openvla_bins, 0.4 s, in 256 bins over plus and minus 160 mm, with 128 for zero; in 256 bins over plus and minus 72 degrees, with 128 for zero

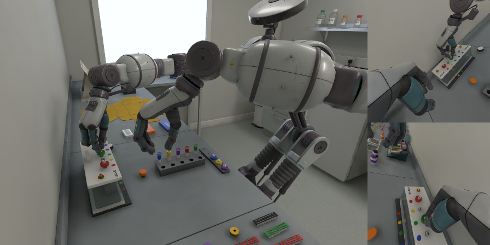R -297 84 772, 0 91 41, -27 39 -88, 0, tips 21 48 152, 25 70 154, 9 54 91. L -66 61 603, 0 92 40, 99 -6 14, 26, tips 22 -35 153, 34 -81 155, 9 -81 155. Base. Camera 544, 1 -92 -40

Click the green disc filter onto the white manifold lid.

128 139 133 128 128 128 0 127 125 129 127 130 129 128 128 124 128 128 128 128 128 128 56 128 128 128 128 128 128 128 128 128 128 128 128
